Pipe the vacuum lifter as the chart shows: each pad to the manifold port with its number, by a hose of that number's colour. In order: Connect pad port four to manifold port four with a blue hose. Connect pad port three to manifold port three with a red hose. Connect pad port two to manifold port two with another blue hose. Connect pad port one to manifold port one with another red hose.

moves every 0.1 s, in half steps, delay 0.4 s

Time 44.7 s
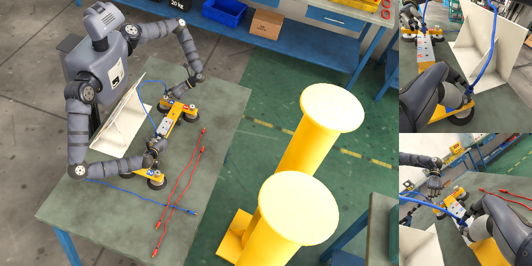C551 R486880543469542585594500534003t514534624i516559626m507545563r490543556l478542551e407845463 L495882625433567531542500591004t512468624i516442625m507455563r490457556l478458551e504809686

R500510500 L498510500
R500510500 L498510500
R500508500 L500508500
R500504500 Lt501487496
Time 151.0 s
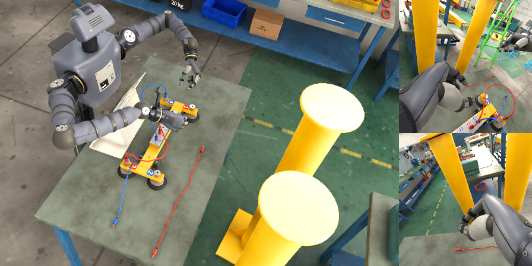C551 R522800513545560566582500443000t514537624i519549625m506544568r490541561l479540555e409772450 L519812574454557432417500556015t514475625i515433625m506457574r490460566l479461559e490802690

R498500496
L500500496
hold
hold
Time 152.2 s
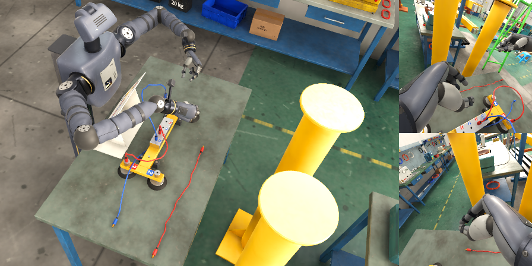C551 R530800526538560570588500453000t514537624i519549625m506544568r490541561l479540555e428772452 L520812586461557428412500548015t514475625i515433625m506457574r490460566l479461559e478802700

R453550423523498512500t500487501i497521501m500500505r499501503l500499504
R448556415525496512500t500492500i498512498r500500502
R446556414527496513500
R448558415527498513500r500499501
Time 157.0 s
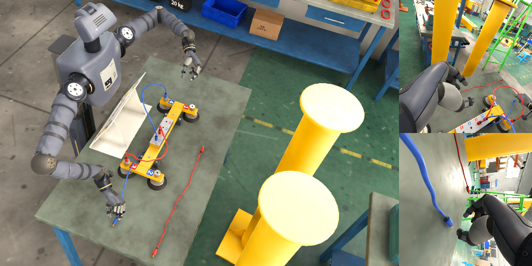C551 R445901436490574433595488472016t515526624i515571626m506544574r490540566l478539559e384807444 L520811586461557428412500548015t514475625i515433625m506457574r490460566l479461559e478803700

R500534498
R500530500500498500500
R498524500
R500514502
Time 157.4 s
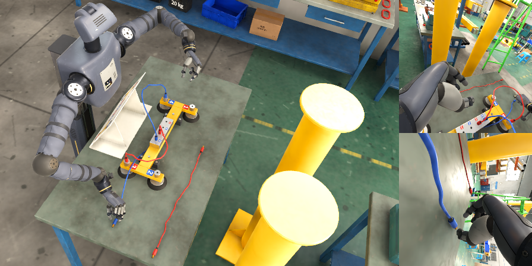C551 R446907436492574433596488476016t515526624i515571626m506544574r490540566l478539559e386810444 L520812586461557428412500548015t514475625i515433625m506457574r490460566l479461559e478803700

Rt502500501
Rt504499501
Rt505499501
R498504496t506499501
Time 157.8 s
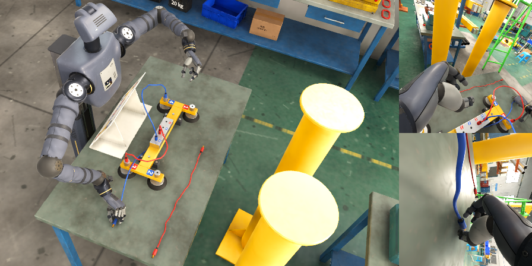C551 R446911436493574433596488476016t512526623i515571626m506544574r490540566l478539559e388812444 L520812586461557428412500548015t514475625i515433625m506457574r490460566l479461559e478803700

R498502496t507499501
R498502496
Rt507498501
Rt505503501i500498500
Rt503504500i500497500
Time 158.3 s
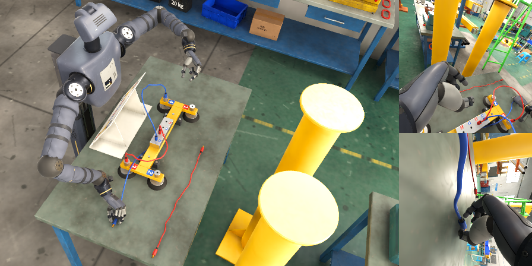C551 R446911436493574433596488476015t512527624i515571626m506544574r490540566l478539559e389813444 L520812586461557428412500548015t514475625i515433625m506457574r490460566l479461559e478803700

Rt502505500i500497500
Rt502506500i500497500
Ri500497500
R500502498t503505500i500497500
Rt503506500i500496500
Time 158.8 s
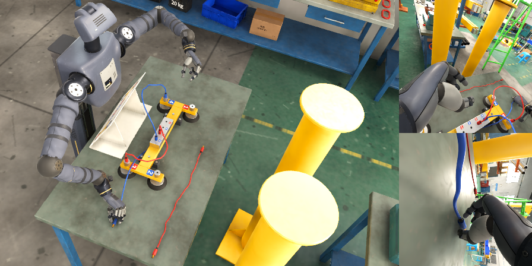C551 R446911436492574433596488476013t513528625i515569626m506543574r490540566l478539559e388812444 L520812586461557428412500548015t514475625i515433625m506457574r490460566l479461559e478803700

Rt503506500
Rt503506500i500496500
Rt503502500
Rt504509497i501492498m500500499
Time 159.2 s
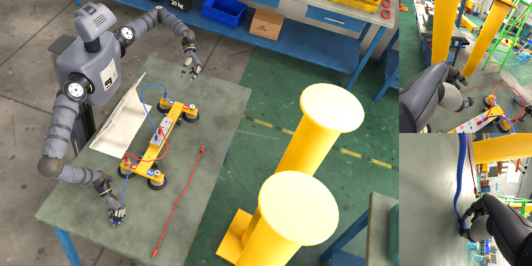C551 R446911436493574433596488476008t512532625i515566626m506543574r490540566l478539559e388812444 L520812586461557428412500548015t514475625i515433625m506457574r490460566l479461559e478803700

Rt504517493i502485494m500500497r500500497l501500497
Rt505523490i504479491
Rt505522491m500500497r500500497
Rt504515495i502486495m500500497r500500497l501500498
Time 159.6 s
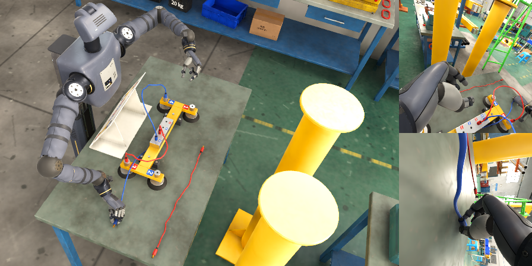C551 R446911436493574433596488476002t512536625i515563626m506543574r490540566l478539559e388812444 L520812586461557428412500548015t514475625i515433625m506457574r490460566l479461559e478803700

Rt504516494i501483494m500500497l501500498
Rt505518493i502481493m500500497r500500497l500500498
Rt504512496i502487496m500500497l500500498
R500498498t503509497i501490497m500500497r500501497l500500498
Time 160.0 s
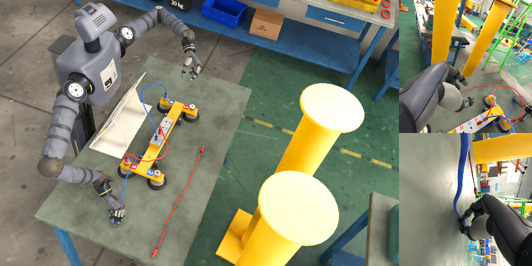C551 R446911436493574433596488476000t512537624i517562625m506544570r490540562l479539556e388812444 L520812586461557428412500548015t514475625i515433625m506457574r490460566l479461559e478803700

R497486494494506501500t504511497i501488497m500500497l500501498
R493470485488510503500t503510497i501490497m500500497r500501498
R492452481483510504500m500501498l500501499
R492442477479508506500t501511497m500501498r499501499l500501499
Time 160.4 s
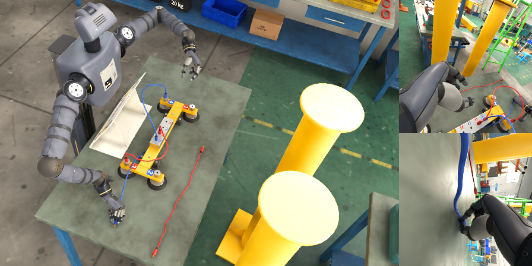C551 R446911436493574433596488476001t513537624i516562625m506544567r490540559l479539554e388812444 L520812586461557428412500548015t514475625i515433625m506457574r490460566l479461559e478803700

R490436477475504508500e488478497
R488432477473502509500
R490430475473500509500t501512496i501490497r500501499l500501499
R490432475473500507500t501511496
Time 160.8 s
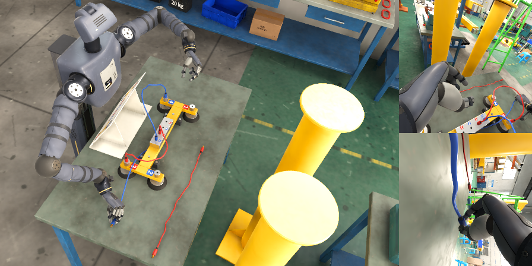C551 R444902432486565426595488472002t514536624i516562625m506545563r490541557l478541552e386810444 L520812586461557428412500548015t514475625i515433625m506457574r490460566l479461559e478803700

R490430477473500507500
R490430479475500508500t501510497
R494428483477500506500
R495428485479500506500
